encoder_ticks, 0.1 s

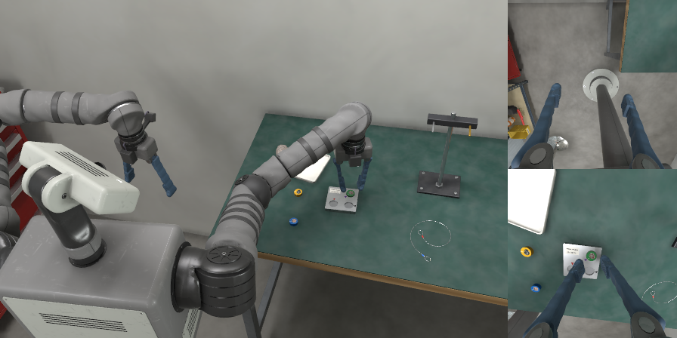R joints 66 -8 59 73 70 136 63, 592 -458 58, -2 0 -100, 21 -98 -1, 34. L joints 114 30 -100 117 -101 100 -144, 410 70 218, 0 0 -100, -30 -95 0, 124. Camera -468 -476 1180, 69 20 -70, 17 -98 -11
2795,1954,2720,2878,2848,3598,2765,34,3348,2387,910,3378,901,3183,408,124

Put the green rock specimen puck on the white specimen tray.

2782,1958,2708,2870,2886,3581,2792,34,3348,2387,910,3377,901,3184,407,124
